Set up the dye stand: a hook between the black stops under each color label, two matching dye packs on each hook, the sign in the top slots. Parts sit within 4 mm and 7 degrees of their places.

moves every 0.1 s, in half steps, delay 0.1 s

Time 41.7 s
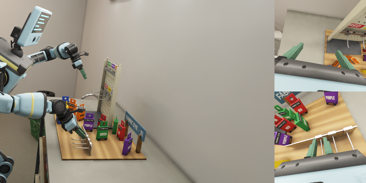C511 R456634565563568537534519408022e365585495 L420586724556582513523500403110e336562769

R497540508
R497524506
R500508502
hold
R500500500500500500478
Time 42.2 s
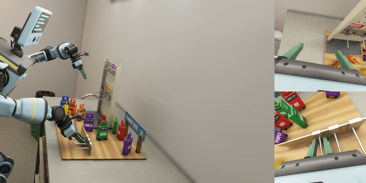C511 R456640566563568537534519408022e366586495 L420586724556582513523500403110e336562769

hold
hold
hold
hold
hold
R500474500
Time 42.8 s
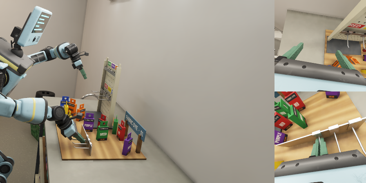C511 R456640566563568537534519408003e366586495 L420586724556582513523500403110e336562769

R501446508
R499430534
R498430564
R498434586e556484527
R495442594e565480536
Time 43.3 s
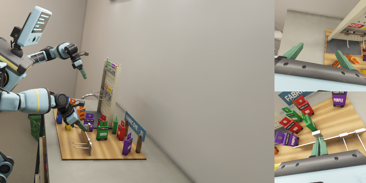C511 R455623578563568537534519408003e372583498 L420586724556582513523500403110e336562769

R491444598e570476545
R491446598
R493446598
R493448598
R493446598e567464575 Le500500500
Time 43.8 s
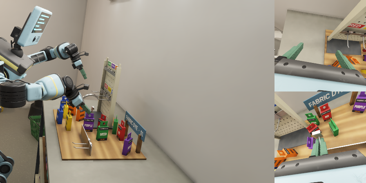C511 R453608605563568537534519408003e392577513 L420586724556582513523500403110e336562769

R491446598e561460580
R491444598e554458584
R491446598500500500500
R493444598
R493448598
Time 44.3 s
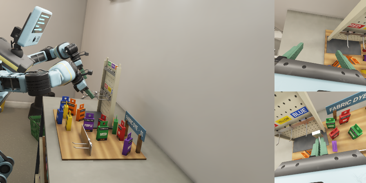C511 R451593632563568537534518408003e406566536 L420586724556582513523500403110e336563769

R493446598e525454597
R493446598
R491446596
R491446598500500500500
R493446598
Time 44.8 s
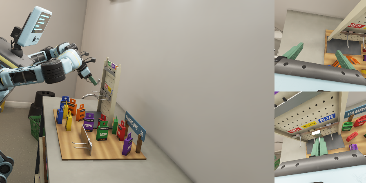C511 R449578659562569537534518408003e411555563 L420586724556582513523500403110e336562769

R493446598
R491446596
R491446596e472466602
R495448596
R500454586500500498500
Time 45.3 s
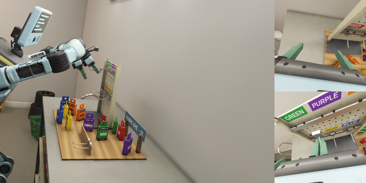C511 R447564685562569537534518408003e405547592 L420586724556582513523500403110e336563769

R516470564
R530488539
R527498517
hold
hold
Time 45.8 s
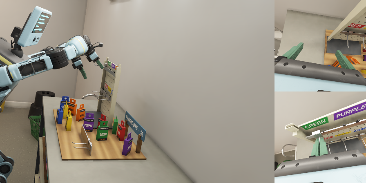C511 R452560695562569537534518408003e400547604 L420586724556582513523500403110e336563769

hold
hold
hold
R504502500498500502500
R508504503498502504500
R508506505
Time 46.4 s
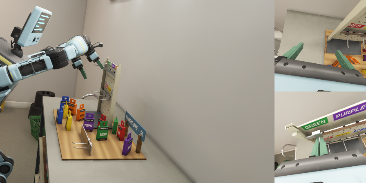C511 R452560695562570536534518408003e400547606 L420586724556582513523500403110e336563769

R508508503500500502500
R504512500
R502516500
R500520500500500498500
R500520502
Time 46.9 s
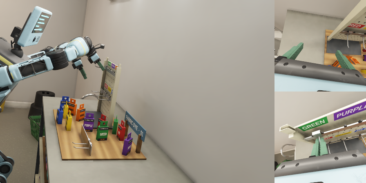C511 R453563696561570536533518407003e401549606 L420586724556582513523500403110e336563769

R500512500500500498500
hold
R500500500
hold
R500500500500500500513
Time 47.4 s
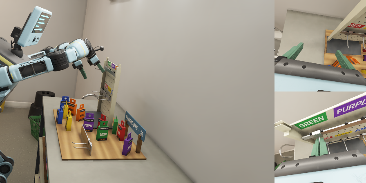C511 R453566696562570536534518407003e401550605 L420586724556582513523500403110e336563769

hold
hold
hold
R498496500
R488478495
R477460488
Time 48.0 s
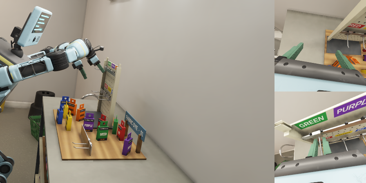C511 R453565696562570536534518407016e401549605 L420586724556582513523500403110e336563769

R475462471
R480480454498500502506
R495512429496500502500
R505536410496500502500
R509550400496500504500
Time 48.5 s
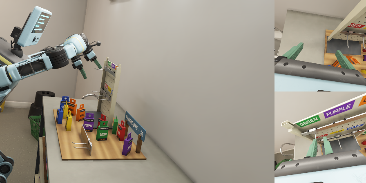C511 R448561683562570535534516407022e406546589 L420586724556582513523500403110e336563769

R510554398496500504500
R510554398496500504500
R510552398494500503500e510524398
R509550400494498503500e503524406
R510552398e497530401
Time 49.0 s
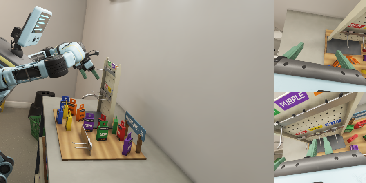C511 R451575655560573532533513407022e410554561 L420585724556582513523500403110e336563769

R509552400496500504500
R508550398494500503500
R507550400
R509550400496500502500
R509550400494500503500e466532414
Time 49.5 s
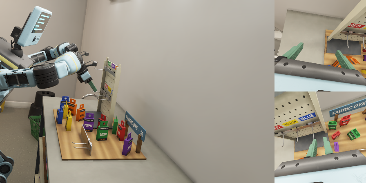C511 R453589628559575530534510406022e405564535 L420586724556582513523500403110e336562769

R509552400e459528420
R509550402496500502500
R509550400494500501500
R507550400496500504500
R507550400496500504500
